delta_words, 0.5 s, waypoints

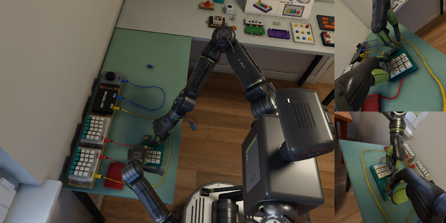R 27 1094 564, -2 100 -3, -87 -3 -49, 7, tips 15 37 122, 23 60 124, 6 58 123, -10 42 57, -22 42 51. L -62 1127 471, 1 99 10, -6 10 -99, 0, tips 33 -78 94, 29 -109 122, 6 -40 64, -10 -38 59, -22 -38 55. Base. Camera 1140, 4 84 55, 100 -4 0

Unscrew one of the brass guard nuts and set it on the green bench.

R left 3 up 2 near 1 tipnear 1 ccw 20 tipleft 1 close 7t503510497i499493498m500495498r499502499l501499501 L right 1 down 9 near 4 tipnear 2t500499500i499507502r500500500l500500500 B500500500
